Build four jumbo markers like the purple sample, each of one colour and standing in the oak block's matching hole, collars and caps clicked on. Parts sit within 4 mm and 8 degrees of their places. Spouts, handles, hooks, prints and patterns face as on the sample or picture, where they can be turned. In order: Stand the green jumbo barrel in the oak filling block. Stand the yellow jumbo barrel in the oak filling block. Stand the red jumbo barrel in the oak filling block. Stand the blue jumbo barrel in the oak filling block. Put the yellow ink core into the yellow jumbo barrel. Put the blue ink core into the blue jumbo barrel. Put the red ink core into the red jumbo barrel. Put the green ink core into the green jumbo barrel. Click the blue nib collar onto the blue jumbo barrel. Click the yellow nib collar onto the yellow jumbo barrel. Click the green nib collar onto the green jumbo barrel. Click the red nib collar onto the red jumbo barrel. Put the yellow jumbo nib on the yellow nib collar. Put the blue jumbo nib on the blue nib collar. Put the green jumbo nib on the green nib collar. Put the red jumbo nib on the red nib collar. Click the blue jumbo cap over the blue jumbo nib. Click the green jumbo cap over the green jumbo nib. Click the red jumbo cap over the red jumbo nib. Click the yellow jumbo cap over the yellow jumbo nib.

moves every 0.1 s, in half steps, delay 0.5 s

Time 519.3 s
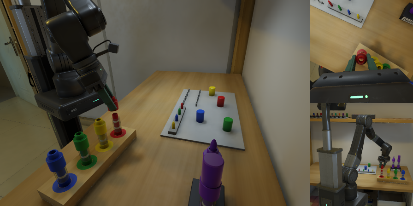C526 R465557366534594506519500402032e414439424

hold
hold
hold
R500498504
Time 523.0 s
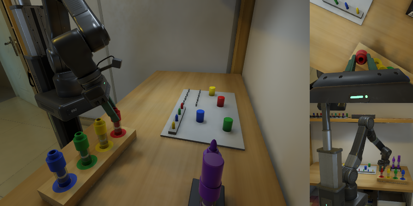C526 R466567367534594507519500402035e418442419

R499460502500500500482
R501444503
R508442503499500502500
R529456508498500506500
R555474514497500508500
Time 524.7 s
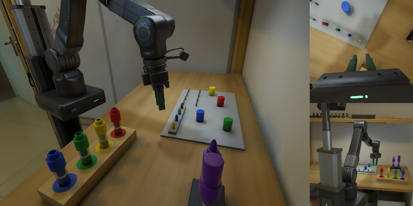C526 R504564374506600501519500402027e441451426

R499508502
R498504499
R498502499
hold
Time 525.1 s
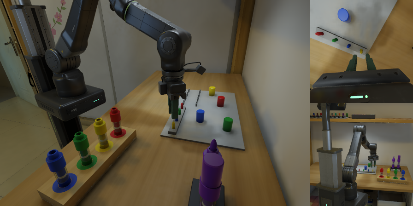C526 R512574376500600500519500402027e453461425

R497500501
hold
hold
hold
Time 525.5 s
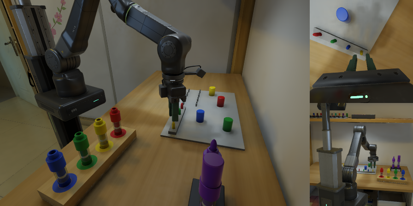C526 R512576376500600500519500402027e454462425

hold
R499516502
R497534501502500501500
R497538501
R498528499
R497514501
hold
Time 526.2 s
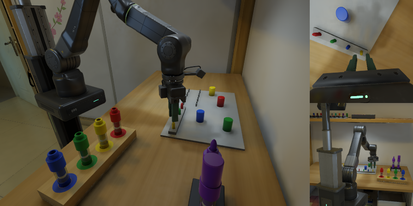C526 R512576376500600500519499402027e454462425

R500500500
R500500500500500500481
hold
hold
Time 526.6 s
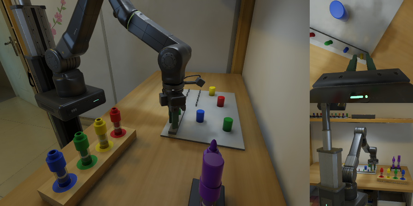C526 R512584376500600500519501402027e457466423

hold
hold
hold
hold
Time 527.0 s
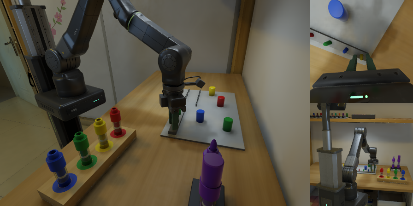C526 R512584376500600501519501402027e457467423

R497498501500500500497
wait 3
R500478500
R496456499
R481440493
R461432484
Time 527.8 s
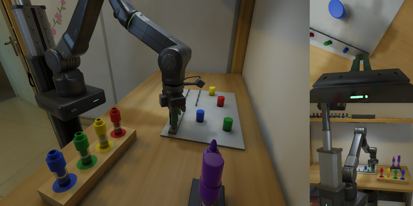C526 R512584376500600501519501402010e457467423

R439430473
R424432468
R416438463
R412442461
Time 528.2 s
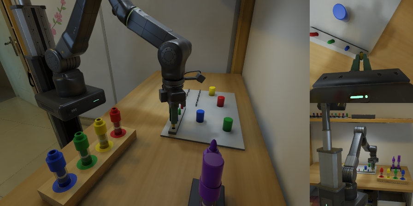C526 R511578376500600500519501402010e456464424

R410446460
R408448460498500499500
R407454457
R407458457
